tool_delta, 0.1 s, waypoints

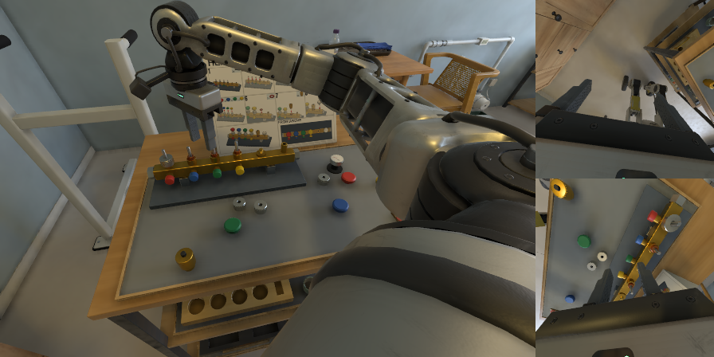R -143 281 423, 0 100 1, -77 -1 63, 44. L -425 197 -60, 0 100 0, 69 0 73, 110. Base. Head -47 43. Camera 1270, 0 69 73, 100 0 0

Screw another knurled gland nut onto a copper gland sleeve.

R489439548501501425500 L500500500500500500500 B500500500 E502500
